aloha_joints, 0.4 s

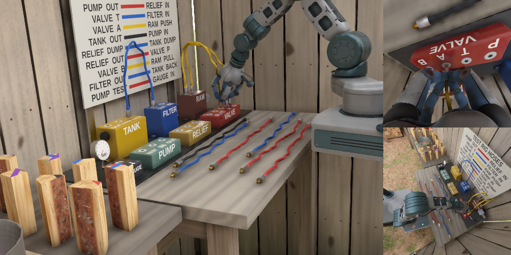R joints 52 -53 30 106 5 13 -37, 682 -146 100, 51 -7 -85, 70 61 37, 5, tips 0 -8 156, 9 0 157, 0 16 156, -18 0 156. Torso joints 583. Base. Camera -335 1281 445, 62 -74 -26, -78 -63 -7
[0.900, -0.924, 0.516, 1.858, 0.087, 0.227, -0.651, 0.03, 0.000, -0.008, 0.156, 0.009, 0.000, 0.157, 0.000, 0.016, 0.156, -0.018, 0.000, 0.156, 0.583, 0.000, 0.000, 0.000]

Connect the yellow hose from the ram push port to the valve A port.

[0.899, -0.921, 0.539, 1.861, 0.085, 0.206, -0.649, 0.00, 0.000, 0.022, 0.133, -0.035, 0.000, 0.115, 0.000, -0.028, 0.119, 0.024, 0.000, 0.121, 0.582, 0.000, 0.000, 0.000]
